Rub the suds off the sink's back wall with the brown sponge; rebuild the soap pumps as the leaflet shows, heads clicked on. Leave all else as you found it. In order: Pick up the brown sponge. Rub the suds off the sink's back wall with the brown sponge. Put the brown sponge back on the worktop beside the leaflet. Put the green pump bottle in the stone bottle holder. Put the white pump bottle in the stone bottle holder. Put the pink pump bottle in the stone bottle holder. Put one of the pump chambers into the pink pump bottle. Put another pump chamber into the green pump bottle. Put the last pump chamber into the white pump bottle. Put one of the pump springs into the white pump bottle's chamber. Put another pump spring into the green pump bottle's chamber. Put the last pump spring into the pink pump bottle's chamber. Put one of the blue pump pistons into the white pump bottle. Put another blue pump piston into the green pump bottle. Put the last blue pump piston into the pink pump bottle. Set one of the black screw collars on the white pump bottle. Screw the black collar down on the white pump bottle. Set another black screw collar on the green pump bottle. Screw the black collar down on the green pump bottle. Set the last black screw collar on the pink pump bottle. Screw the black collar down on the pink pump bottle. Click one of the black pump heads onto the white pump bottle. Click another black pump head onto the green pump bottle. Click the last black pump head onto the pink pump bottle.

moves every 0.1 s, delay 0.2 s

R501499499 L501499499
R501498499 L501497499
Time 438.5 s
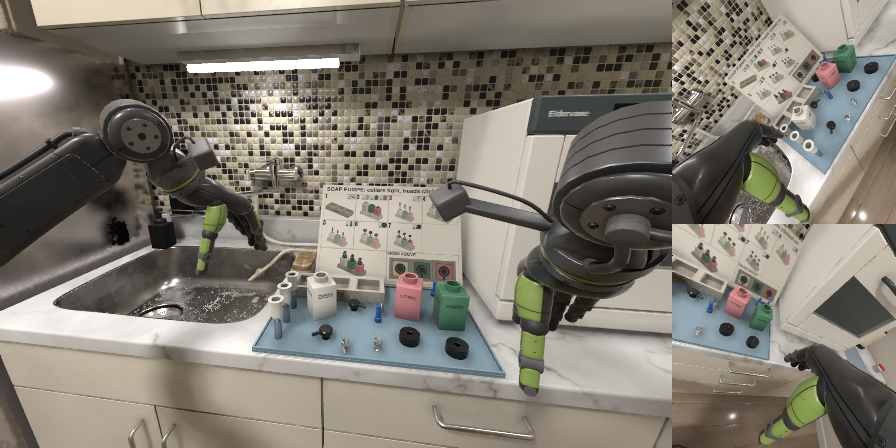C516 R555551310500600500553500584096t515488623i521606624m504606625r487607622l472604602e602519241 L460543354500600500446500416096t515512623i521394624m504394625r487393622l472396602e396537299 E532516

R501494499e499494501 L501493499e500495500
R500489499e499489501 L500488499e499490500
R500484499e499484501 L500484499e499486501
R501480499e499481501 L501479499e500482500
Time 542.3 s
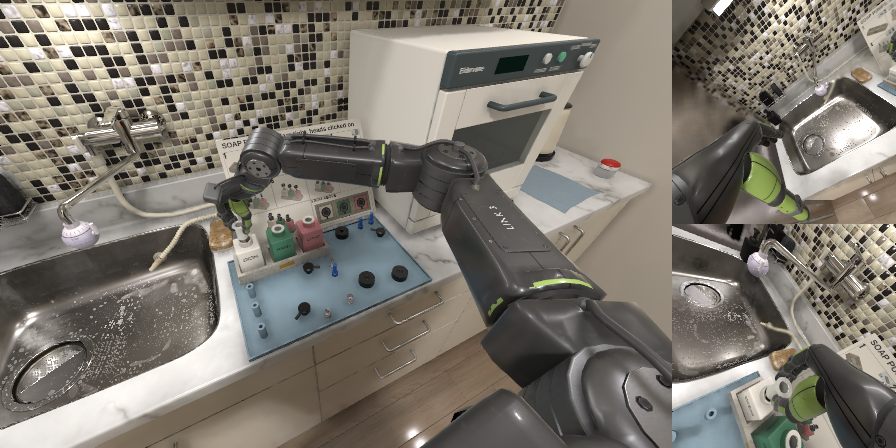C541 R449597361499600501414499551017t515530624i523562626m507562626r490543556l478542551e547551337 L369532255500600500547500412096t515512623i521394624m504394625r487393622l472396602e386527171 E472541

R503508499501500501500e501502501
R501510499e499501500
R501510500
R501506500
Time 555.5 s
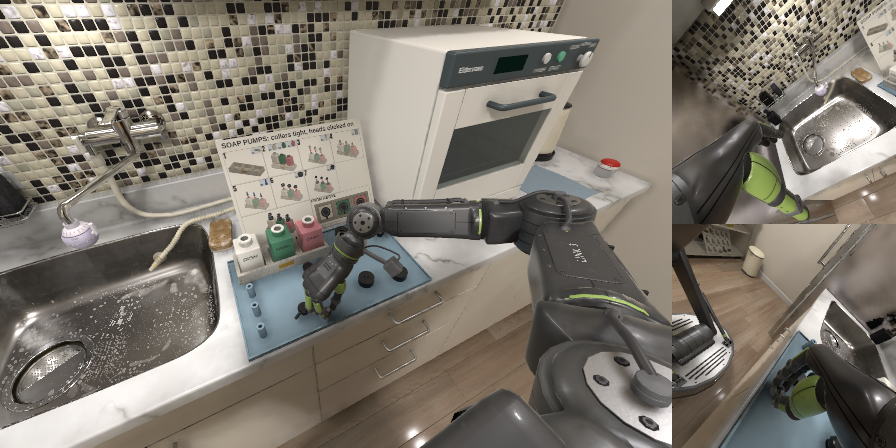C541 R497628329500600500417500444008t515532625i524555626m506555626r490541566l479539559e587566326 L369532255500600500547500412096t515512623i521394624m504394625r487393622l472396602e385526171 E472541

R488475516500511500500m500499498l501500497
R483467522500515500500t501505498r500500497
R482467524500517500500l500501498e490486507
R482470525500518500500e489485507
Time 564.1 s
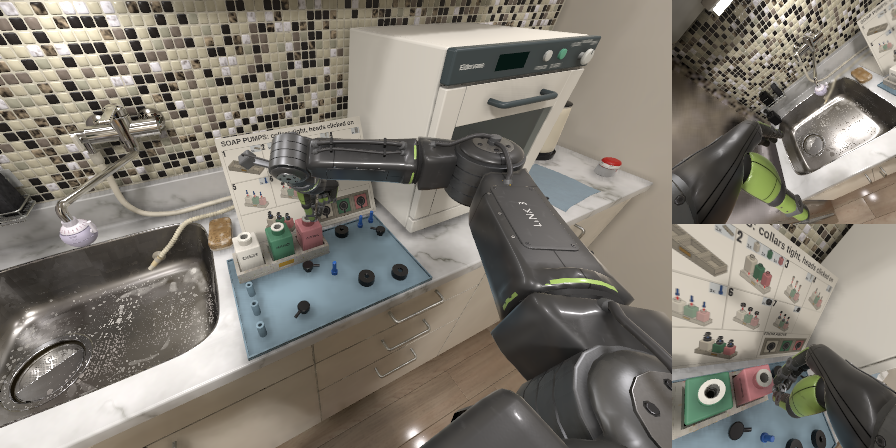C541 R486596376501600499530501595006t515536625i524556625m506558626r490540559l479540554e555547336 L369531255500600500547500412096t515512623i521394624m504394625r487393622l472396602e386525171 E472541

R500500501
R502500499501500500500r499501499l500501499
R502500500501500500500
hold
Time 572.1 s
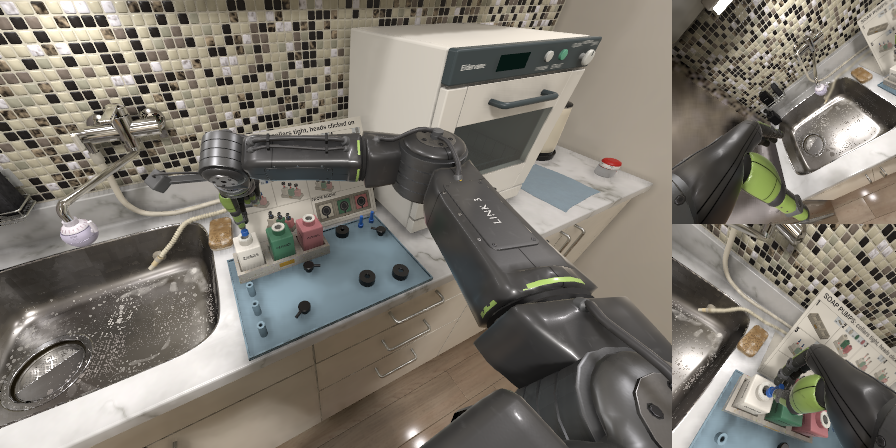C541 R449592360501600500466501594001t516539625i523556626m507554626r490542558l478541553e536545336 L369531255500600500547500412096t515512623i521394624m504394625r487393622l472396602e387525171 E472541

hold
hold
R502502499502500502500r500500501l501500501
R504504499503500503500
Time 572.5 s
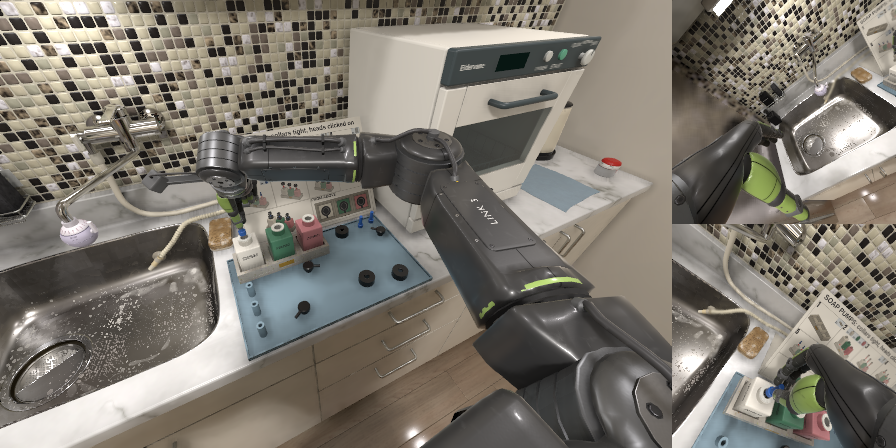C541 R449592360501600500466500594001t516539625i524556625m507553626r490542558l478541552e535545336 L369531255500600500547500412096t515512623i521394624m504394625r487393622l472396602e386525171 E472541

R504506500
R503506500501500501500
R502508500
R501509499
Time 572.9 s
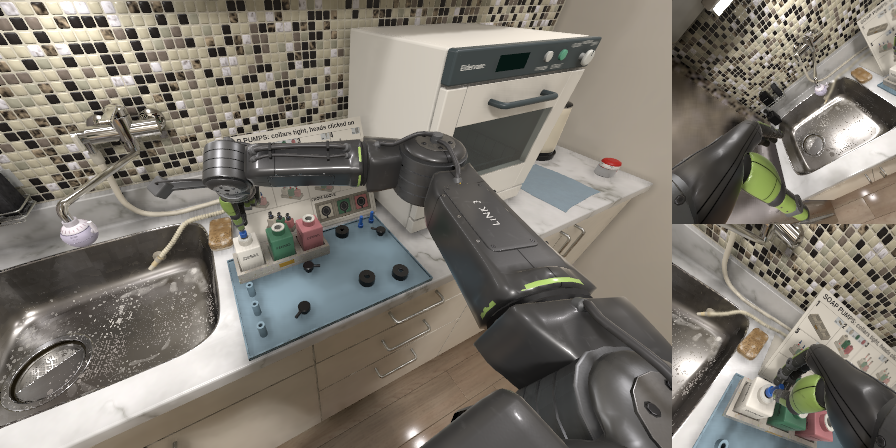C541 R449595361498600503467497594001t516539625i524556625m507553626r490542559l479541553e537547336 L369531255500600500547500412096t515512623i521394624m504394625r487393622l472396602e386525171 E472541

R501505500
hold
hold
R502499499
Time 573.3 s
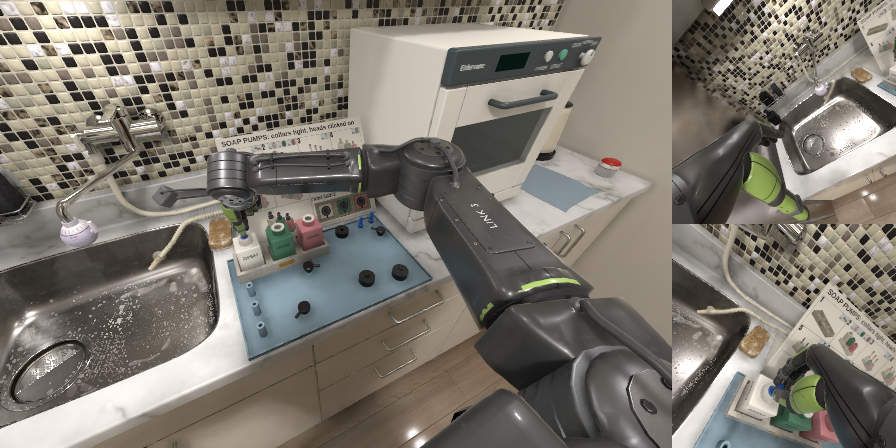C541 R449598361498600503466496594001t516539625i524556625m507553626r490542559l479541553e538549336 L369531255500600500547500412096t515512623i521394624m504394625r487393622l472396602e386525171 E472541

Rt500506498m500498499
Rt500502500i500499500m500499500
Rt500499500i500501500m500501500
Rt500497500i500503500m500503500
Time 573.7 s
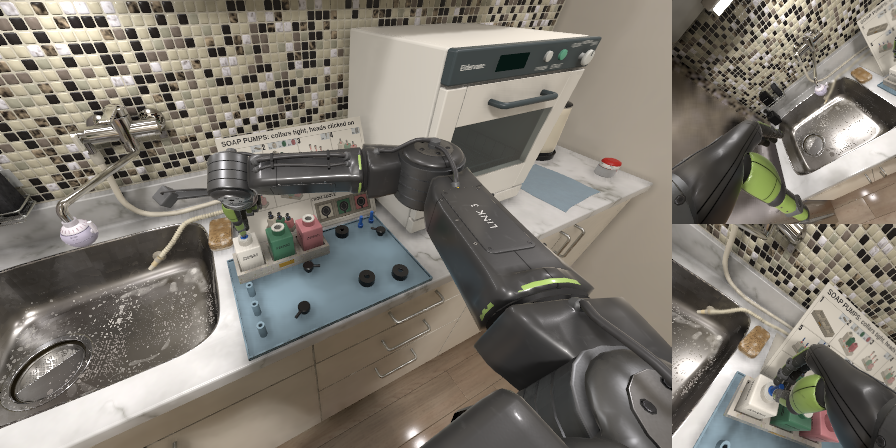C541 R449598361498600503466496594001t516539625i524556626m507553626r490542559l479541553e538549336 L369531255500600500547500412096t515512623i521394624m504394625r487393622l472396602e386525171 E472541

Rt500495500i500505500m500505500
Rt499490499i500511499m500514499r500499503l500499502
Rt499492499i499508500m500511499r500499505l500500503
Rt499496499i499503500m500506499l500500503
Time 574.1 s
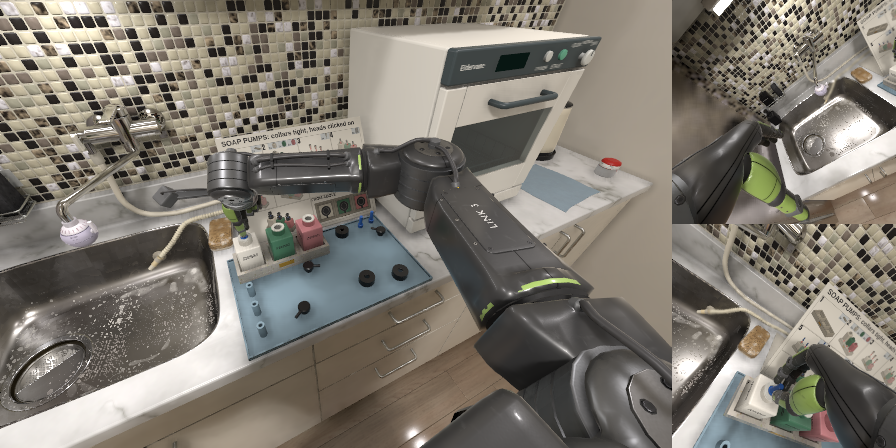C541 R450598361498600503467496594009t516534625i524560626m507557626r490542559l479541553e538549336 L369531255500600500547500412096t515512623i521394624m504394625r487393622l472396602e386525171 E472541

Rr500499504l500500503
Ri500498500m500499500r500500502
R502498500r500500502
R503491501l500499501
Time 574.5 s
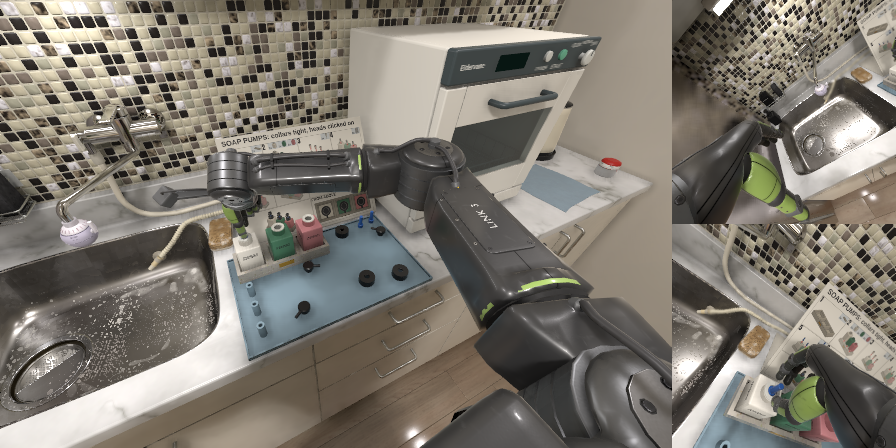C541 R450598361498600503466496594022t515529624i524565625m507566625r490540565l478540558e538549336 L369531255500600500547500412096t515512623i521394624m504394625r487393622l472396602e386525171 E472541

R507485503t500499500i500501500m500501500
R521488511
R537493519499500500500l501500501e533498503
R546497523t500499500i500501500e541497501
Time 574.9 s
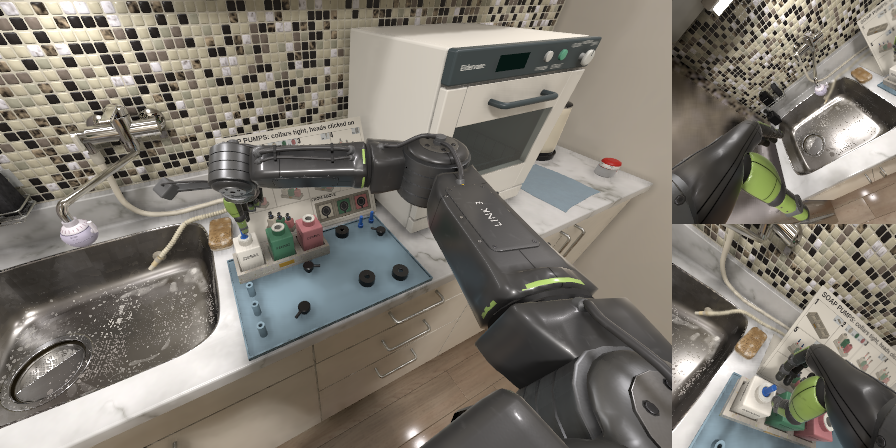C541 R456594364498600503467496594023t515528624i524566625m507566625r490540566l478539559e542547337 L369531255501600500547500412096t515512623i521394624m504394625r487393622l472396602e387526171 E472541

R548499525
R548502525
R546501525
R547504525499500499500
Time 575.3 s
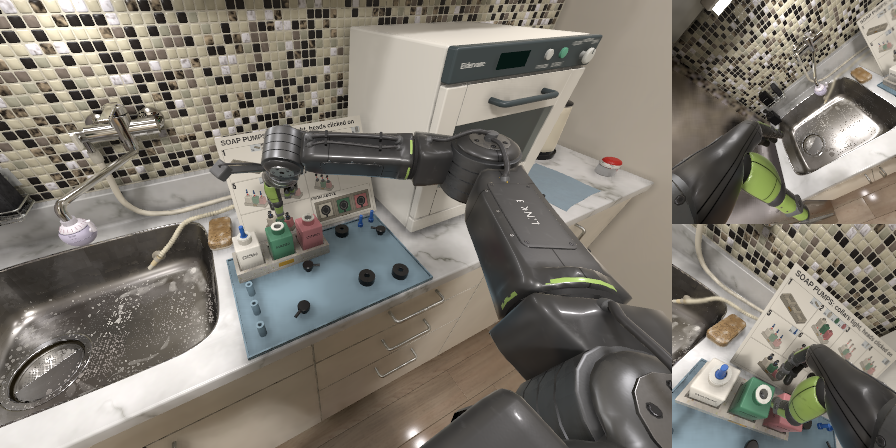C541 R473593374498600502467497594024t515527624i524566625m507566625r490540566l479540559e560547336 L369530255500600500547500412096t515512623i521394624m504394625r487393622l472396602e386525171 E472541

R547504525e533501492
R547505525
R547504525500500500500
R548505524
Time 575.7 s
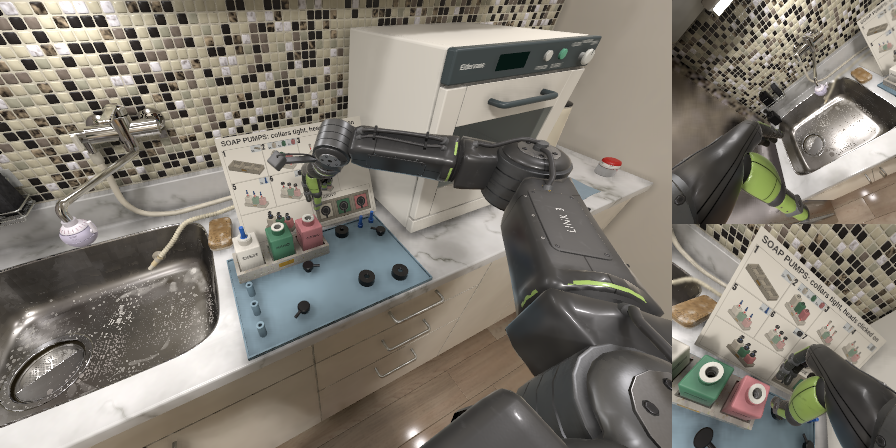C541 R494596385499600501466498594024t515527624i524566625m507566625r490540566l479540559e575549332 L369531255500600500547500412096t515512623i521394624m504394625r487393622l472396602e386526171 E472541

R547505525499500500500
R545511524
R541518521500500499500e515505493
R528530514e509506495
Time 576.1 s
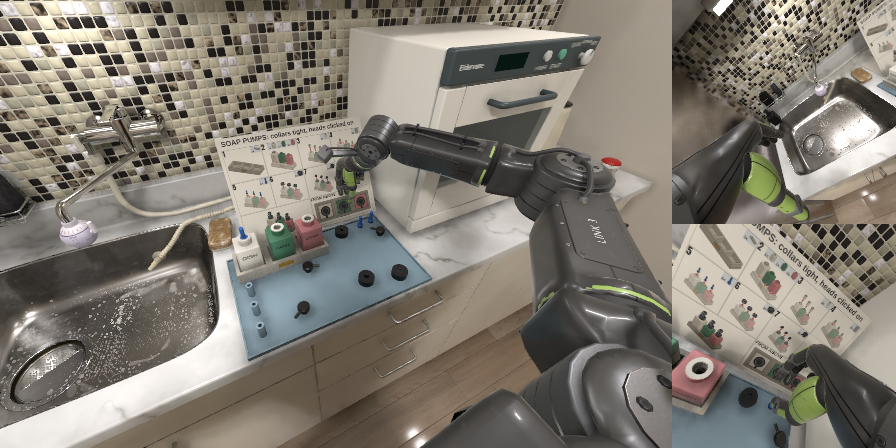C541 R514599396499600500466500594024t515527624i524566625m507566625r490540566l479540559e586552328 L369531255500600500547500412096t515512623i521394624m504394625r487393622l472396602e386526171 E472541

R515539507
R506534502500500500500
R501522500
R500509499
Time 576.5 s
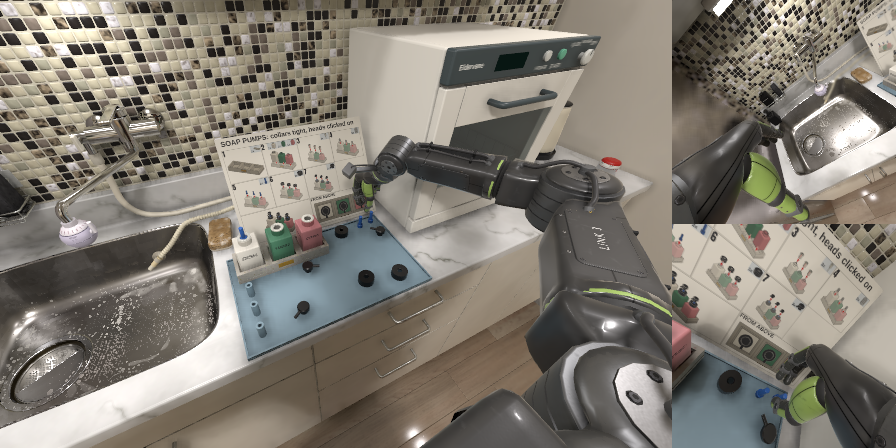C541 R522614401500600499466500594024t515527624i524566625m507566625r490540566l479540559e588556326 L369531255500600500547500412096t515512623i521394624m504394625r487393622l472396602e386525171 E472541

hold
hold
hold
hold
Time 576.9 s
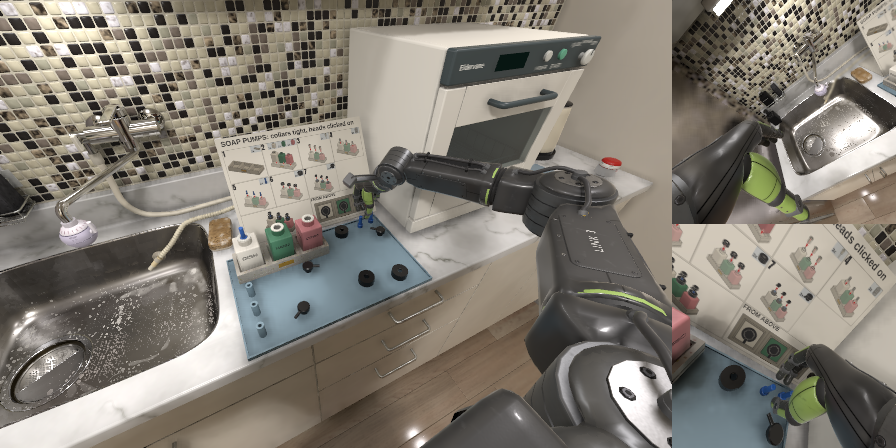C541 R522617401500600500466500594024t515527624i524566625m507566625r490540566l479540559e588557327 L369531255500600500547500412096t515512623i521394624m504394625r487393622l472396602e386526171 E472541

R498505500
R496511500t500504500i500495500m500495500
R498514499
R499512499t500504500i500494500m500495500
R500507499t500504500i500494500m500495500
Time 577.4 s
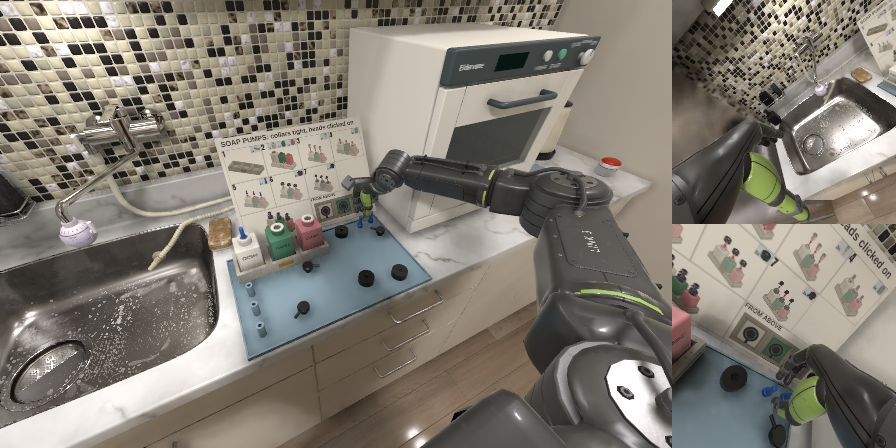C541 R521620401500600500466500594020t515529624i524564626m507564625r490540566l479540559e586558327 L369531255500600500547500412096t515512623i521394624m504394625r487393622l472396602e386525171 E472541

Ri500494500m500495500
Rt500504500i500494500m500495500
Rt500504500i500494500m500495500
Rt500504500i500494500m500495500
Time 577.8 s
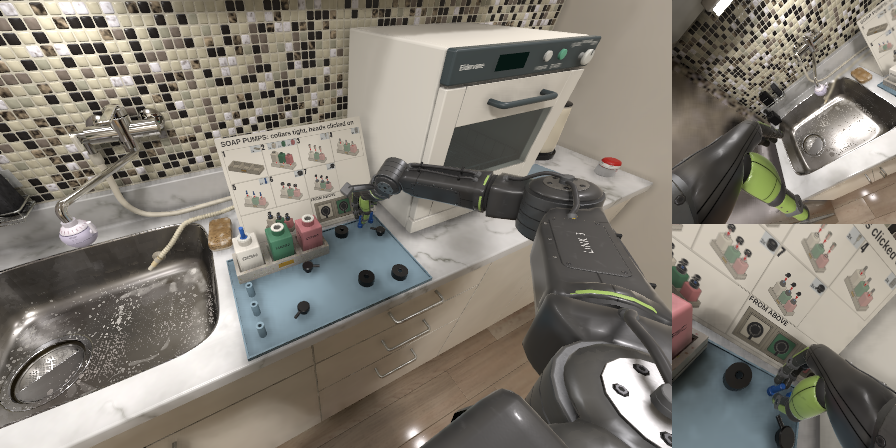C541 R521623401500600500466500594007t515534624i524556626m507557625r490540566l479540559e586559327 L369531255500600500547500412096t515512623i521394624m504394625r487393622l472396602e386526171 E472541

R501497500t500501500i500498499m499499500
R501491500t501505498i499497498m499498498r500500499l500500499
R500481499t501509497i498496498m499497498r500500497l500500497
R500467499t501508497i500500499
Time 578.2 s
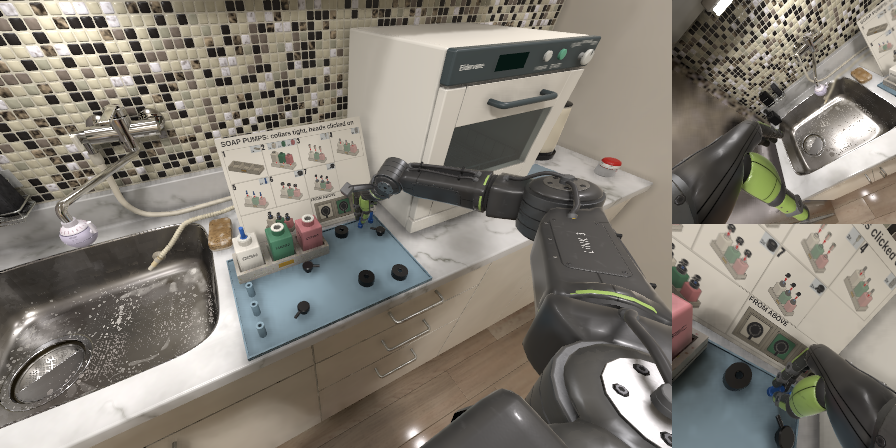C541 R521622401500600500466500594003t515535625i524551626m506554625r490540566l479540559e586559327 L369531255500600500547500412096t515512623i521394624m504394625r487393622l472396602e386526171 E472541

R500454499t501506498i500502499m500498499r500500497l500500497
R498449498r500500497l500500498e501481501
R493449495i500500499l500500498e497481502
R480461487t501504499i500498499r500501497l500501498e492485504
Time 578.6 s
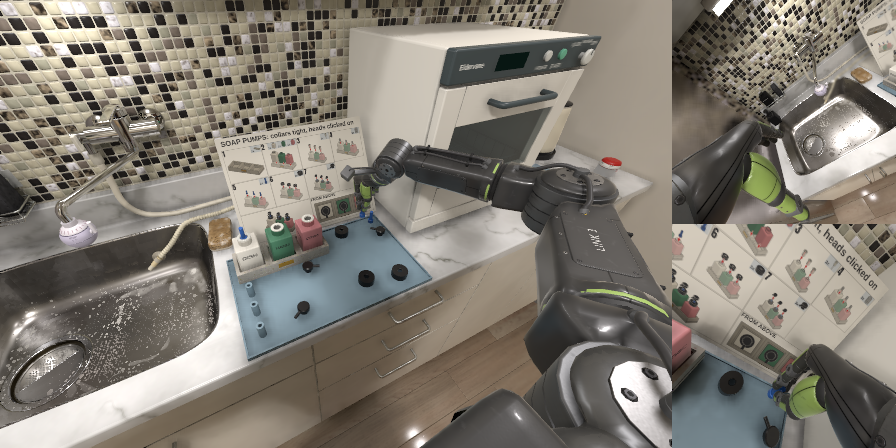C541 R521604401499600500466500594002t515537623i523552625m506555625r490540562l479540556e587553327 L369531255500600500547500412096t515512623i521394624m504394625r487393622l472396602e386526171 E472541

R466475479
R458487475t500504499i499497499m500496498
R455495473t500505499r499501499l500500499
R455499472i499497499r499501498l500501499
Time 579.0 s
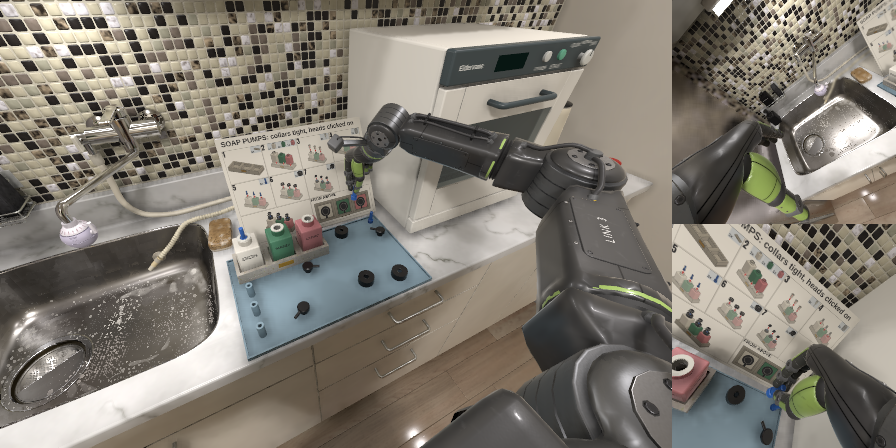C541 R510592394500600500466500594001t515537623i524552625m506555625r490541559l479541554e582548330 L369531255500600500547500412096t515512623i521394624m504394625r487393622l472396602e386526171 E472541

R455499472t500506498l500501498e471494510
R455499472t500507498i499496499m500496498r500501498
R456499473
R457501473
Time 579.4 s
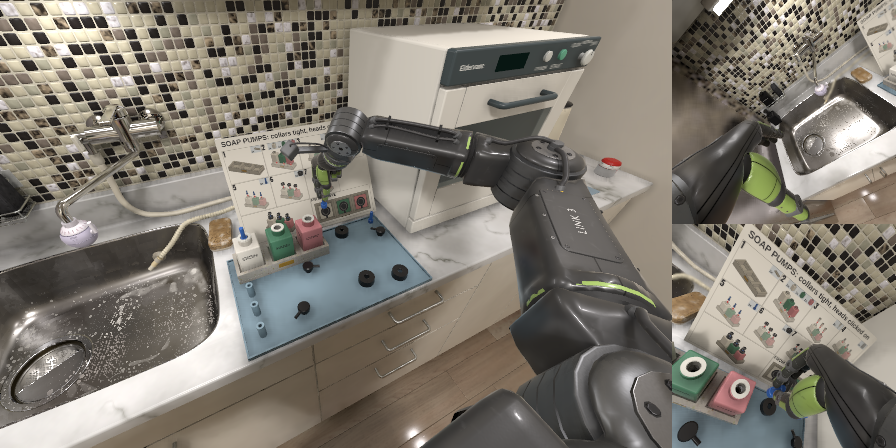C541 R490592382500600500466500594001t515537624i524552625m506554625r490542557l478542552e570546334 L369531255500600500547500412096t515512623i521394624m504394625r487393622l472396602e386525171 E472541

R460501475
R470501481e473497503
R482500488
R493499494
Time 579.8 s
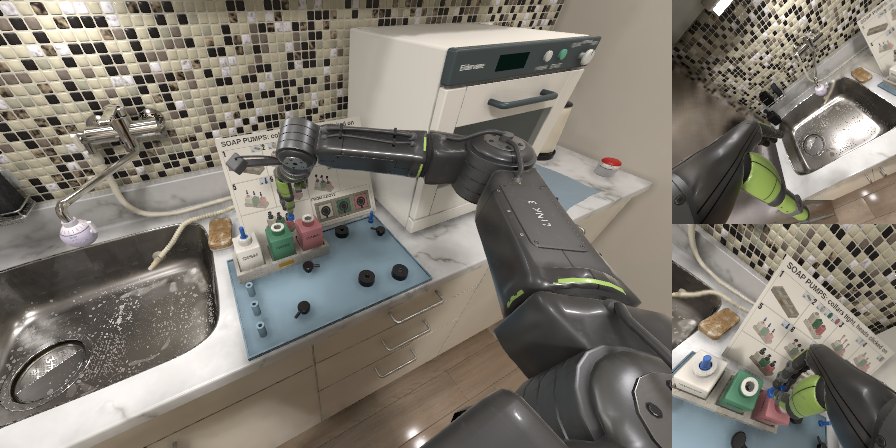C541 R471592371500600500466500594001t515537624i524552626m506554625r490543557l478542551e556546336 L369531255500600500547500412096t515512623i521394624m504394625r487393622l472396602e386525171 E472541

hold
hold
hold
hold
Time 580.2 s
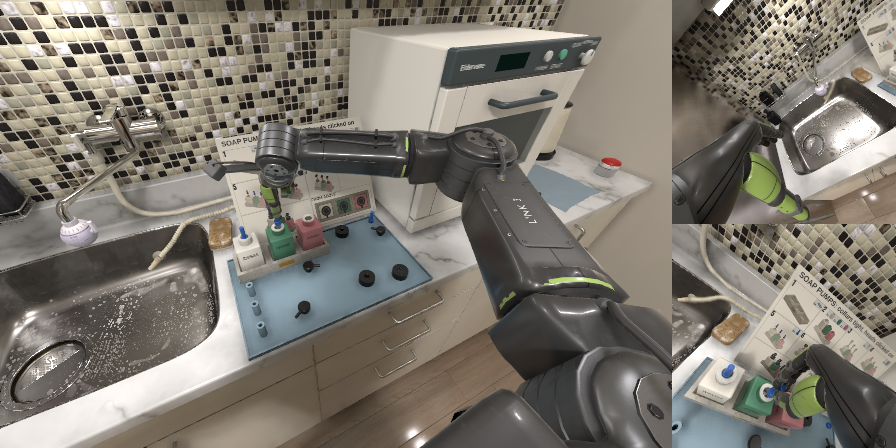C541 R468592369500600500466500594001t515537624i524552626m506554625r490543557l478542551e554546337 L369531255500600500547500412096t515512623i521394624m504394625r487393622l472396602e386525171 E472541

R499502499502500500500
R498504499503500500500
R499506499502500500500
R501507499
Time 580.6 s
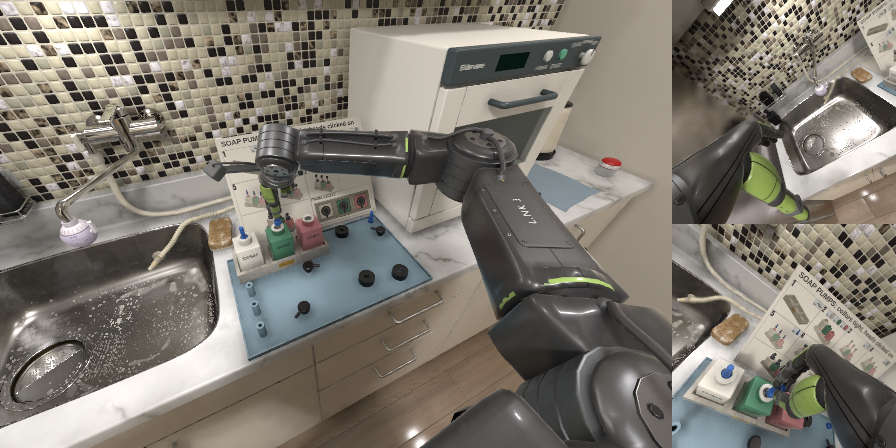C541 R467594369500600502466498594001t515537624i524552626m506554625r490543557l478542551e553546337 L369531255500600500547500412096t515512623i521394624m504394625r487393622l472396602e386525171 E472541

R502508499
R502508500t499506498r500501499l500500499
R501505500
hold
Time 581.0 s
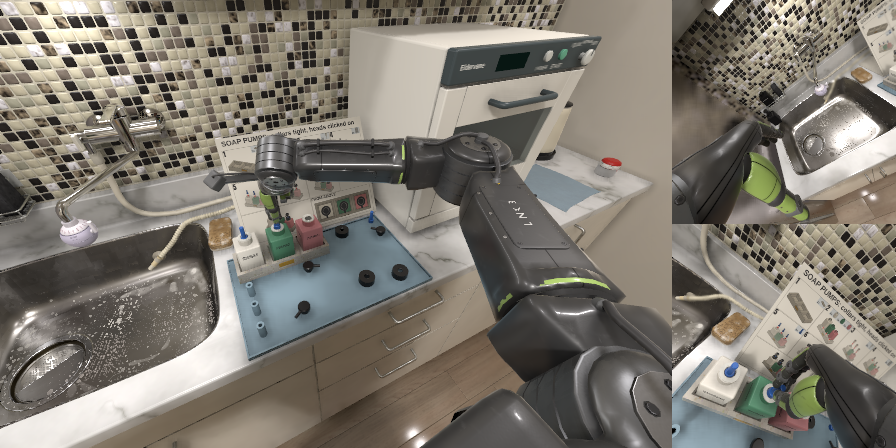C541 R467597369500600503466497594001t515537624i524552626m506554625r490543557l478542551e553548337 L369531255500600500547500412096t515512623i521394624m504394625r487393622l472396602e386525171 E472541

hold
hold
Rt500503499i500498499m500498499
Rt501500500i500501500m500499500
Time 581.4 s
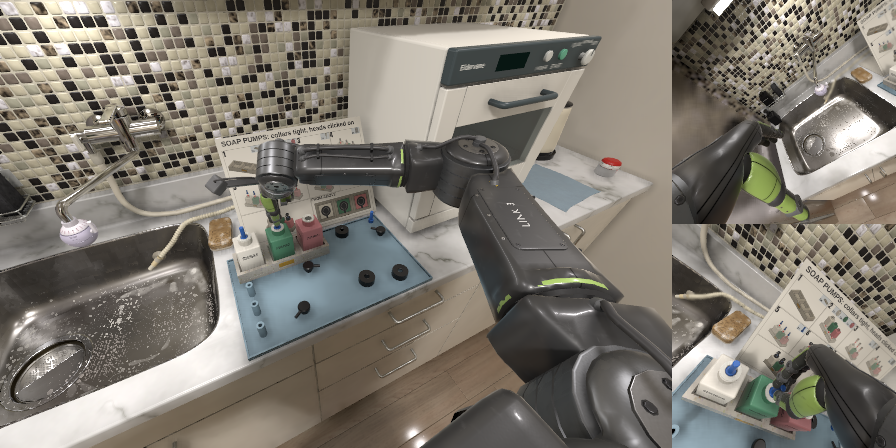C541 R467598369500600503466497594001t515537624i524552625m506554625r490543556l478542551e553548337 L369531255500600500547500412096t515512623i521394624m504394625r487393622l472396602e386525171 E472541

Rt500498500i500502500m500502500
Rt500496500i500504500m500504500
Rt500491500i501514500m500510500r500499502l500499501
Ri500513500m500509500r500498505l501498505
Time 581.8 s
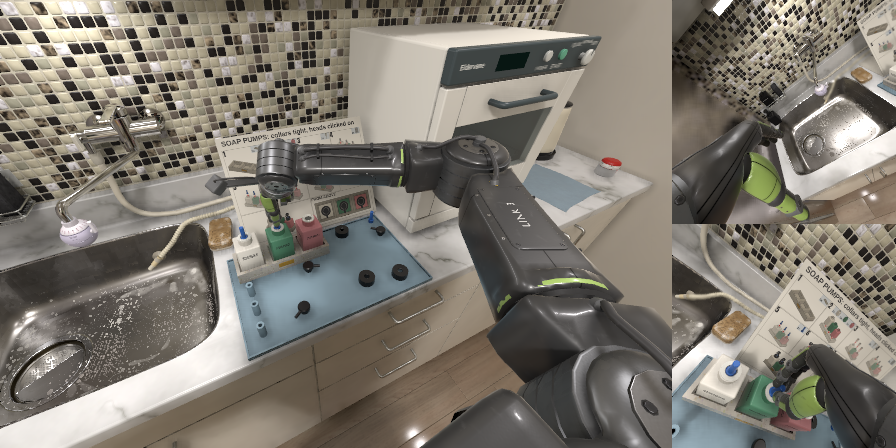C541 R467598369500600503466497594007t515534624i524555625m506558625r490543556l478542551e553548337 L369531255500600500547500412096t515512623i521394624m504394625r487393622l472396602e386525171 E472541

Rt500497500i499508500r500499504l501499504
Rm500501500r500497504l501498504
R502495500i500499500r500498504l500499504
R503489500
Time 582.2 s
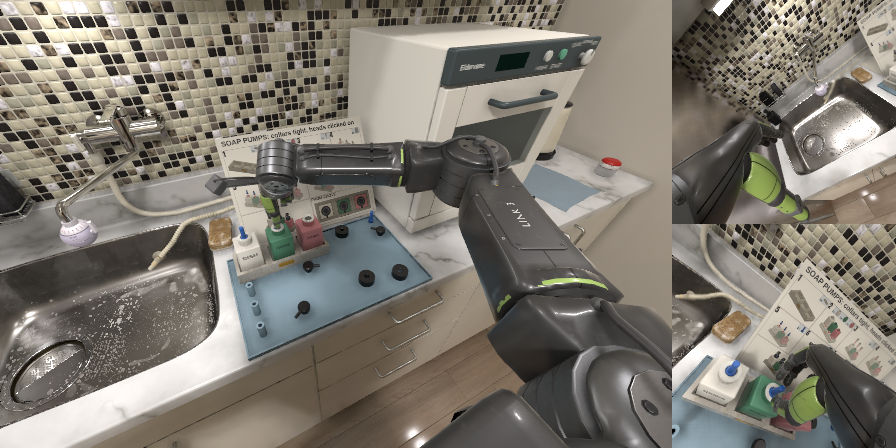C541 R467598369500600503466497594021t515529624i523565625m506565625r490540561l479539556e553548337 L369531255500600500547500412096t515512623i521394624m504394625r487393622l472396602e386525171 E472541

R512487506500501500500t500498500i500501500m500502500r500500502l500501503
R527490514500502500500m500502500r500500502l501500502
R538495521500503501500e528499497
R543500523500504501500r500500502e532500495
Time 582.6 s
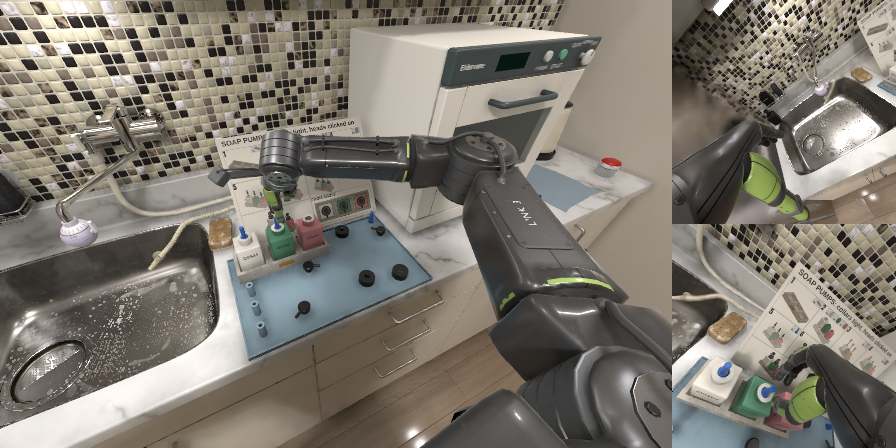C541 R474593374500600503468497595024t515527624i524566625m507566625r490540565l479539559e558547336 L369531255501600500547500412096t515512623i521394624m504394625r487393622l472396602e386525171 E472541

R544506524499505500500e530502494
R543511523499505500500
R541513523499505500500
R541515523499506500500
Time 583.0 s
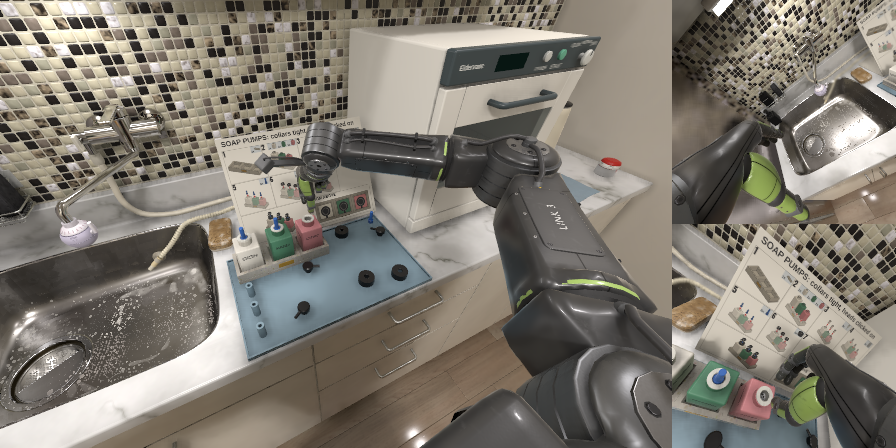C541 R493597384499600502475498597024t515527624i523566625m507566625r490540566l479539560e571548334 L369531255500600500547500412096t515512623i521394624m504394625r487393622l472396602e386526171 E472541

R542516523500506500500
R542517523500505500500
R541517522500505500500e516504494
R540519521500505500500e513504494
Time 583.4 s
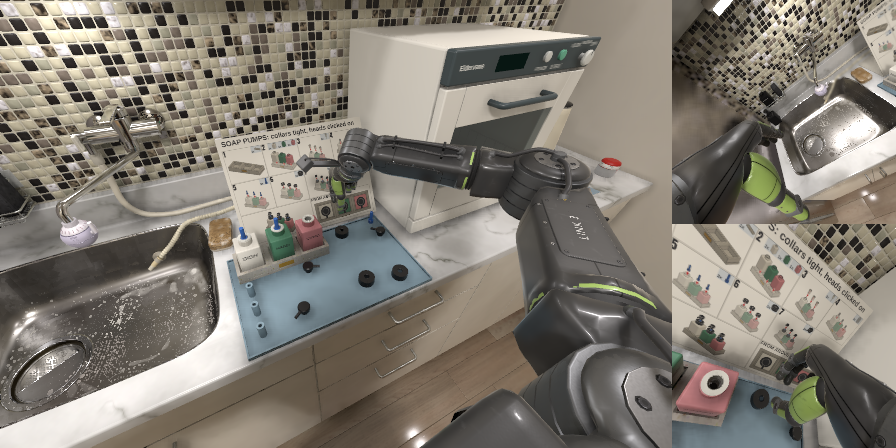C541 R511605395500600501483499599024t515527624i523566625m507567625r490540566l479539560e581552330 L369531255500600500547500412096t515512623i521394624m504394625r487393622l472396602e386526171 E472541

R538520521500505500500e512506494
R536521520499504500500
R530518516500503500500
R521512510500502500500
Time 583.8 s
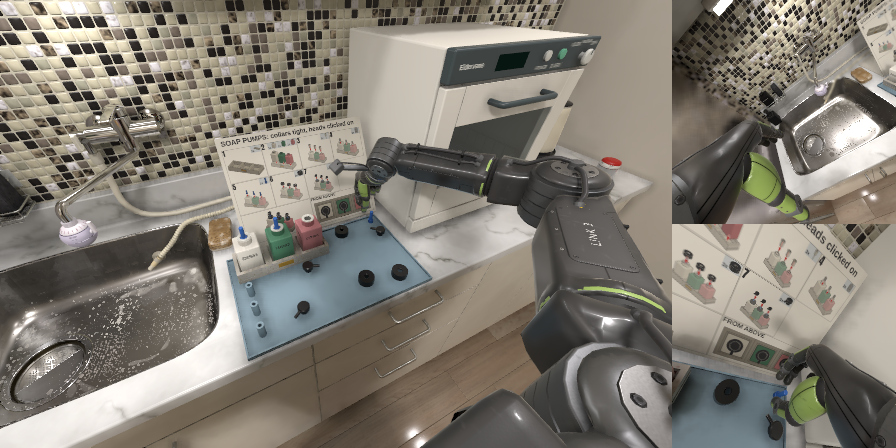C541 R527614404500600499490501599024t515527624i523566625m506567625r490540566l479539560e586554328 L369530255500600500547500412096t515512623i521394624m504394625r487393622l472396602e386525171 E472541

R511506505
R504501502501501500500
hold
hold
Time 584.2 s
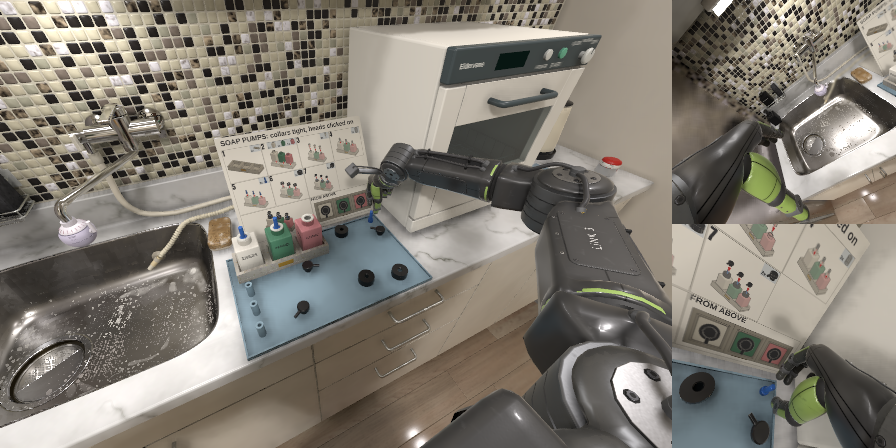C541 R531616406500600500492500600024t515527624i523566625m506567625r490540566l479539560e587556327 L369530255500600500547500412096t515512623i521394624m504394625r487393622l472396602e386525171 E472541

hold
R501499499
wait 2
R498505499e496499502
R496511499t500503501i500495500m500495500e494500503
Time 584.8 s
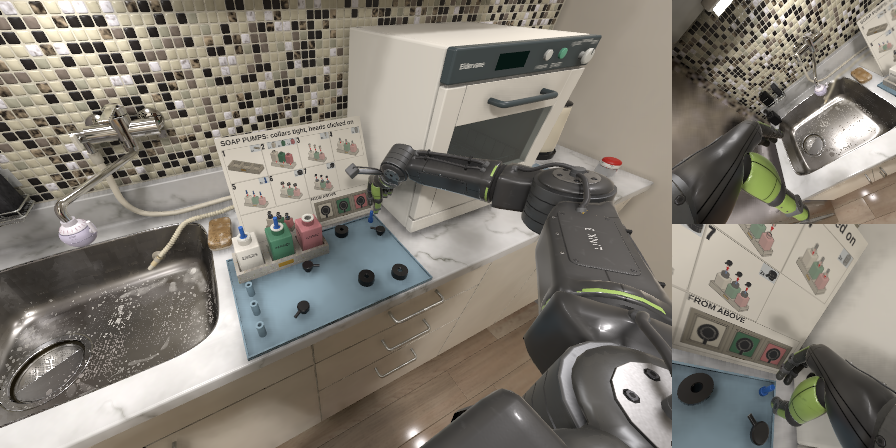C541 R531616406500600500492500600024t515527624i523566625m506567625r490540566l479539560e587556327 L369530255500600500547500412096t515512623i521394624m504394625r487393622l472396602e386525171 E472541

R496513500
R499513499t500504500i500495500m500495500
R501506499500500500500t500506500i500495500m500495500
Ri500495500m500495500
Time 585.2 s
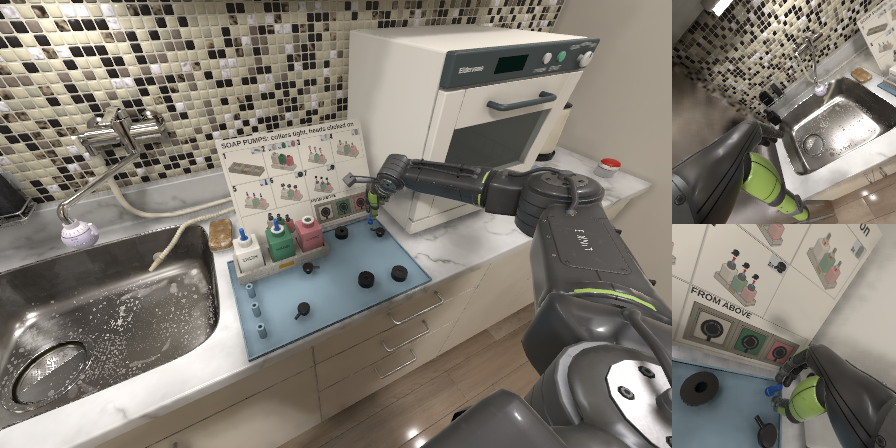C541 R529624406500600500492500600015t515531625i523561626m506561625r490540566l479539560e585558328 L369532255500600500547500412096t515512623i521394624m504394625r487393622l472396602e385527171 E472541

Rt500505500i500494500m500495500
Rt500505500i500494500m500495500
Rt500505500i500494500m500495500
R499498499t500501500m500497500
